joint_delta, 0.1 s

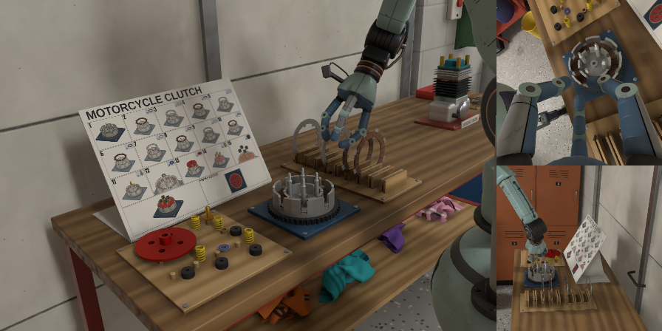R joints 30 26 113 42 65 1, 395 -65 1011, 3 64 -77, 52 -67 -53, 26, tips 0 -21 147, 18 11 147, -18 10 147. Torso joints 306. Base. Camera -214 694 1334, 72 -59 -37, -65 -75 -6

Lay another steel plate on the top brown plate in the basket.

R473508426383502470501t500500500i500500500m500500500
